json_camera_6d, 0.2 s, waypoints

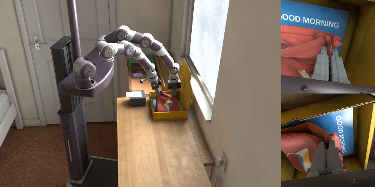R 128 3 2139, 30 81 51, -2 -53 85, 6. L 241 13 2142, 4 83 55, 100 -6 2, 7. Base. Camera 1209, 0 -86 -51
{"right": {"position": [0.128, 0.003, 2.139], "rotation": [-0.954, 0.263, 0.141, -0.021, -0.530, 0.848], "gripper": 0.006}, "left": {"position": [0.241, 0.013, 2.142], "rotation": [-0.051, -0.550, 0.834, 0.998, -0.060, 0.022], "gripper": 0.007}, "base": [0.000, 0.000, 0.000]}

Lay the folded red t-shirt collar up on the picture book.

{"right": {"position": [0.131, 0.011, 2.155], "rotation": [-0.953, 0.266, 0.143, -0.022, -0.534, 0.845], "gripper": 0.006}, "left": {"position": [0.242, 0.018, 2.157], "rotation": [-0.048, -0.541, 0.840, 0.998, -0.057, 0.021], "gripper": 0.006}, "base": [0.000, 0.000, 0.000]}
